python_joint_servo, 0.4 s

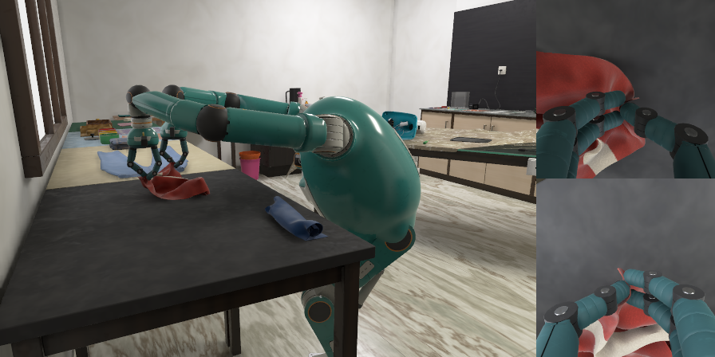R joints 129 35 -74 67 96 -97 -124, 591 6 915, 5 -1 -100, -99 -10 -5, 0, tips 0 -4 141, 12 6 144, -12 6 144. L joints 121 55 -68 68 -86 101 58, 635 190 917, 2 -1 -100, 95 30 1, 0, tips 0 4 140, 12 -8 144, -12 -9 144. Torso joints 336. Base. Camera 244 1382 1188, 1 -97 -24, -100 -1 -2
right.servo_j([2.253, 0.603, -1.293, 1.174, 1.677, -1.689, -2.171])
right.gripper.move(0.000)
right.move_thumb(0.000, -0.004, 0.141)
right.move_index(0.012, 0.006, 0.144)
right.move_middle(-0.012, 0.006, 0.144)
left.servo_j([2.108, 0.963, -1.192, 1.185, -1.501, 1.760, 1.015])
left.gripper.move(0.000)
left.move_thumb(0.000, 0.004, 0.140)
left.move_index(0.012, -0.008, 0.144)
left.move_middle(-0.012, -0.009, 0.144)
torso.move(0.336)
base.move(0.000, 0.000, 0.000)

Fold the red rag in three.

right.servo_j([2.357, 0.722, -1.293, 1.233, 1.616, -1.668, -2.186])
right.move_thumb(0.000, 0.018, 0.127)
right.move_index(0.012, -0.014, 0.133)
right.move_middle(-0.012, -0.014, 0.134)
left.servo_j([2.250, 0.963, -1.176, 1.225, -1.605, 1.744, 0.987])
left.move_thumb(0.000, -0.016, 0.127)
left.move_index(0.012, 0.011, 0.135)
left.move_middle(-0.012, 0.011, 0.134)
torso.move(0.337)
